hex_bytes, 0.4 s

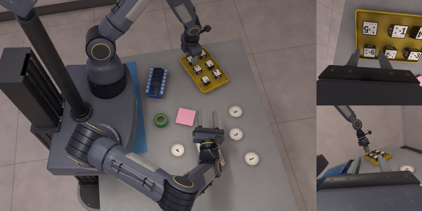R 109 1172 604, 2 -1 100, 97 25 -2, 48. L 63 1275 955, 0 100 1, 46 1 -89, 51. Base. Camera 1326, -6 87 48, 100 7 0

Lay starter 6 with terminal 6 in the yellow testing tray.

8057FF7FC8008008003277F87F9461800800800013800800800
